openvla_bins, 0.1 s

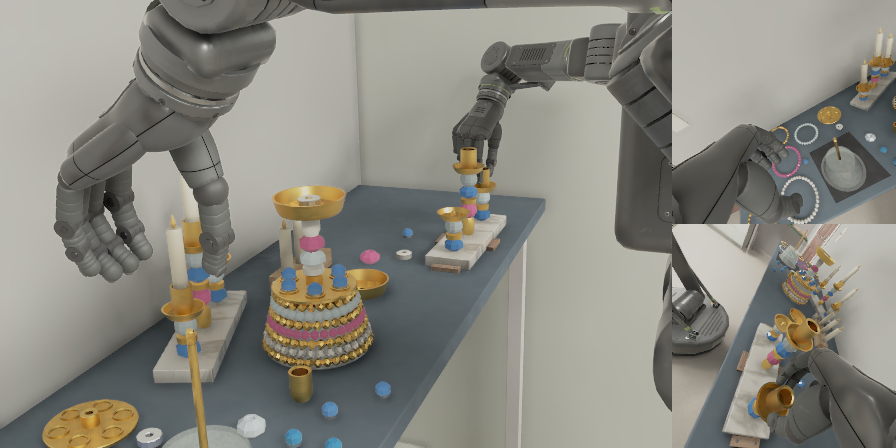R 283 -98 1520, 4 95 32, -65 27 -71, 36, tips 15 21 125, 24 72 125, 6 72 125, -10 40 66, -21 39 59. L -111 19 535, 13 87 48, 91 9 -40, 47, tips 15 -16 124, 21 -78 126, 4 -78 125, -12 -78 122, -27 -80 109. Base. Camera 518, -5 -95 -32

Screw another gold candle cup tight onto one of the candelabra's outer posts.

128 128 128 128 128 128 95 128 128 128 128 128 128 128 128 128 128 128 128 128 128 128 128 128 128 128 128 128 127 128 128 128 128 128 128 128 128 128 128 128 128 128 128 128 128 128 128
